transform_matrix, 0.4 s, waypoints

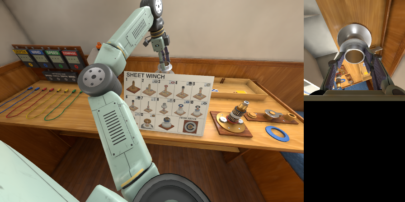R 783 212 1110, 25 -22 -94, 96 13 23, 55. Base. Camera 231 34 1338, 67 31 -67, 42 -91 0
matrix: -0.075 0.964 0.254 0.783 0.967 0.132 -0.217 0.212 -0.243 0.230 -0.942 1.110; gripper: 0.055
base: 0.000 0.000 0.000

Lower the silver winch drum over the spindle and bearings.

matrix: -0.074 0.964 0.257 0.783 0.967 0.133 -0.218 0.213 -0.244 0.232 -0.941 1.111; gripper: 0.043
base: -0.023 -0.032 0.000
